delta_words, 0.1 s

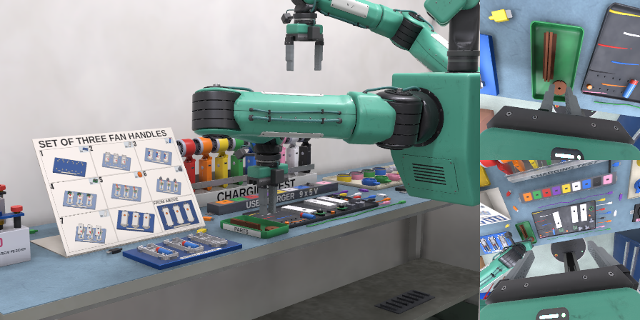R 188 19 1947, 0 100 0, 73 0 68, 110. L 74 395 1723, 0 100 -1, 73 0 68, 22. Base. Camera 1255, 0 15 99, 100 0 0

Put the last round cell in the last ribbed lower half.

R down 1 L right 39 away 41 tipaway 0
